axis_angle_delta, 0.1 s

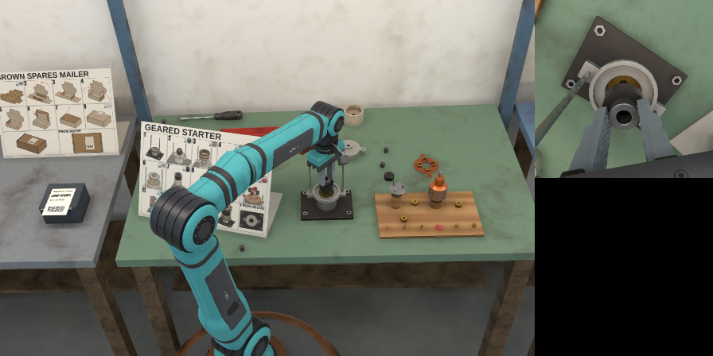R 302 -372 122, 0 0 -100, -41 91 0, 27. Base. Camera -941 152 1391, 71 -19 -68, -33 -94 -7

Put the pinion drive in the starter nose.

position: 0.0 0.0 -0.2; gripper: 0.0
